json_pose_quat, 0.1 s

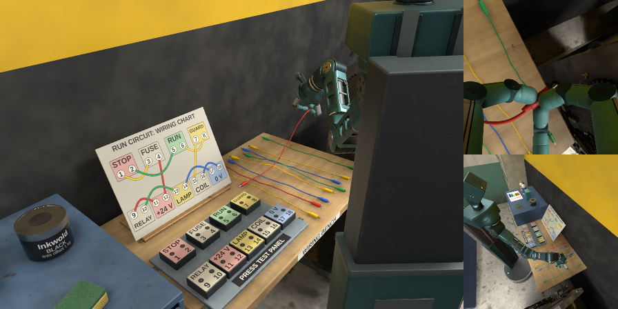R 677 39 209, 55 -11 -83, -10 -99 6, 7, tips 0 -14 136, 6 3 131, -13 7 136. Base. Camera -655 310 757, 87 3 -48, 1 -100 -4
{"arm": {"position": [0.677, 0.039, 0.209], "rotation": [0.044, 0.956, -0.039, 0.287], "gripper": 0.007, "thumb": [0.000, -0.014, 0.136], "index": [0.006, 0.003, 0.131], "middle": [-0.013, 0.007, 0.136]}, "base": [0.000, 0.000, 0.000]}

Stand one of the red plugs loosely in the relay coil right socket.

{"arm": {"position": [0.664, 0.009, 0.255], "rotation": [0.013, 0.950, -0.031, 0.309], "gripper": 0.000, "thumb": [0.000, -0.008, 0.132], "index": [0.006, 0.004, 0.131], "middle": [-0.004, 0.002, 0.130]}}
